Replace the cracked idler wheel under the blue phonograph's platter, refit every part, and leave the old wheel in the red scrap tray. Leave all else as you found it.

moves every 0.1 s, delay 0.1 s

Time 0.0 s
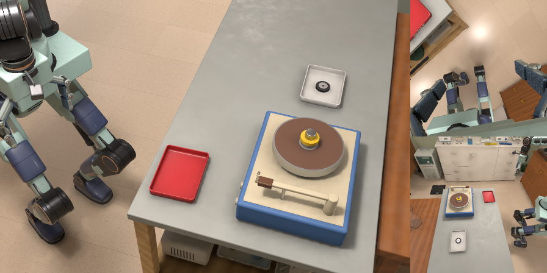C548 R412702438500600501435500424138e382614518

hold
B503502505
B512508517
B523516533
B534524547
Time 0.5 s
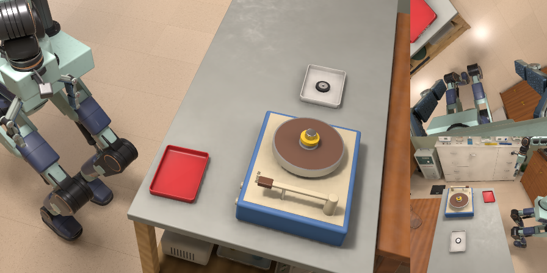C548 R419702439500600501437501422138e385614518

B541530558
B545533565
B547535568
B545533565
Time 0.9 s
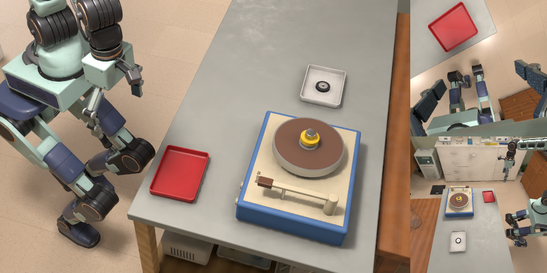C548 R459702448500600501453500412138e409614520

B541530559
B533524549
B523517534
B513509519
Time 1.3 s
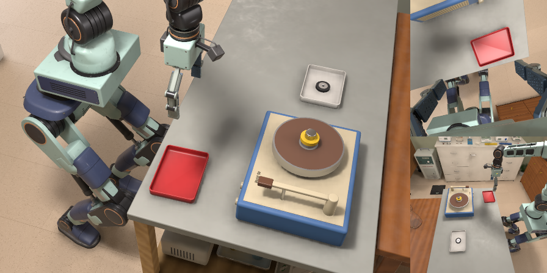C548 R494702464499600500468500405138e434614527

hold
hold
hold
hold
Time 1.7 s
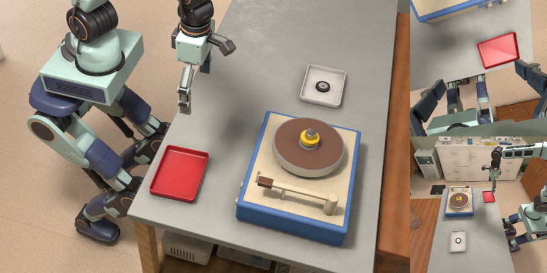C548 R497702466499600500470500405138e439614528

hold
hold
R500496500e500496500
R500490500e500490500
R500483500e500483500
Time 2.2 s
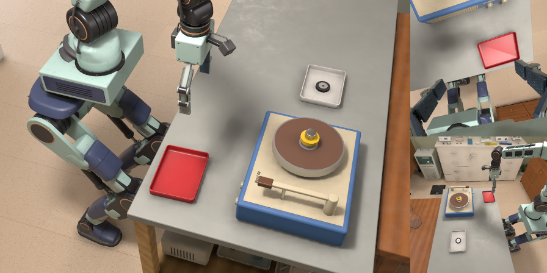C548 R497702466499600500470500405138e438614528

R500478500e500480500
R500475500e499479500
R500475500e500479500
R500478500e500479500
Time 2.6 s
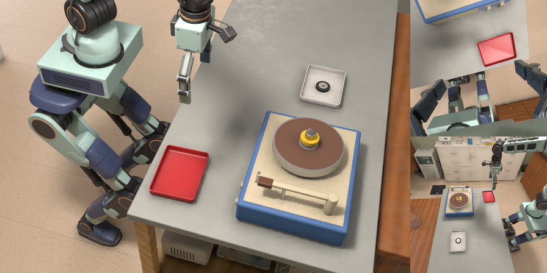C548 R497692466500600500470500405138e438605528

R500480500e500479500
R500480500e500479500
R500480500e501479500
R500480500e501480500
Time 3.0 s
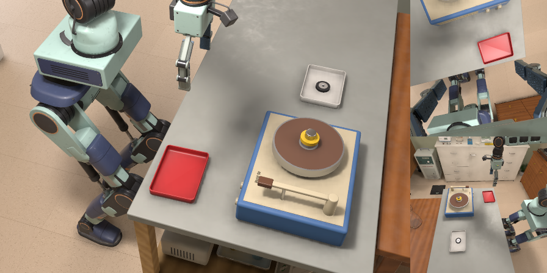C548 R497682466500600500470500405138e438596529

R500479500e500480500
R500480500e500480499
R500482500e500480499
R500486500e501480499
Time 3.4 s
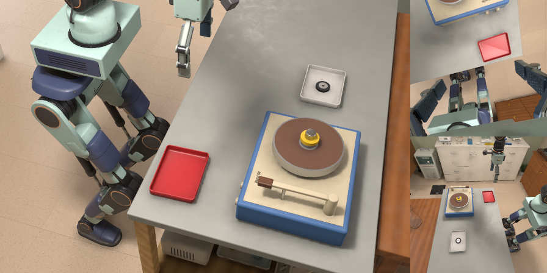C548 R497673466500600500470500405138e438587529

R500493500e501487499
hold
hold
hold
